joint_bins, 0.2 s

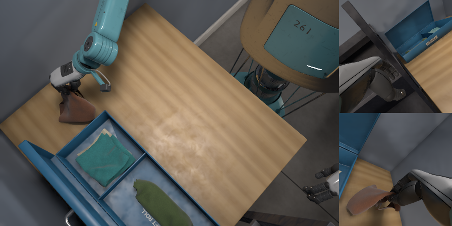R joints 45 65 -52 88 25 -66 79, 528 -538 964, 11 -13 -99, 66 -73 17, 0, tips 15 38 125, 21 52 126, 3 51 126. L joints 66 70 -89 137 20 -51 77, 408 193 1003, 16 -19 -97, -95 24 -20, 41, tips 15 -19 124, 21 -75 125, 4 -75 125. Torso joints 389. Base. Camera 646 -116 1773, -25 -15 -96, -52 86 1

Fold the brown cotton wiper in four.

128 127 128 127 128 128 128 1 128 128 128 128 128 128 128 128 128 128 128 128 128 128 128 128 110 128 128 128 128 128 128 128 128 128 128 128 128 128
